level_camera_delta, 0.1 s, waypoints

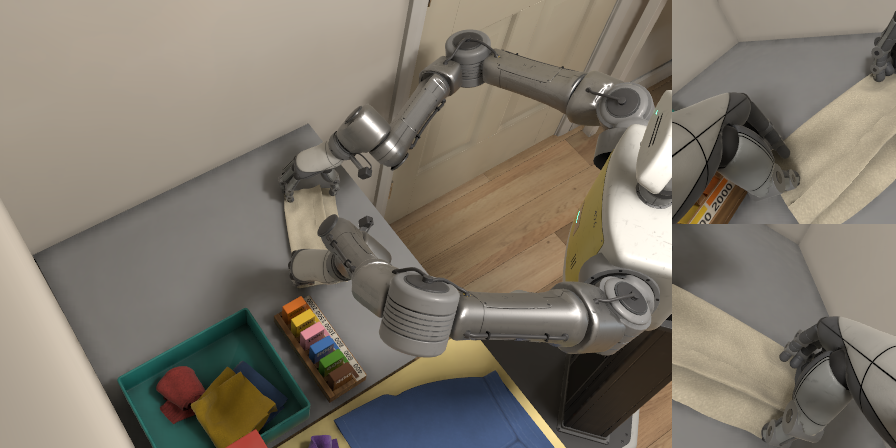R 31 1486 992, 2 100 -3, -100 2 -7, 78, tips 11 4 133, 25 98 136, 6 98 135, -12 98 131. L 34 1484 792, 6 97 24, 99 -3 -10, 8, tips 16 -33 134, 16 -68 135, 7 -47 81, -11 -43 71. Base. Camera 1504, 5 85 52, 100 -6 0

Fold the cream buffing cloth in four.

R500503500500500497501i500500500m500502501r500500500 L501503500500500500502t500501500i500496500m500500500r500500501 B500500500
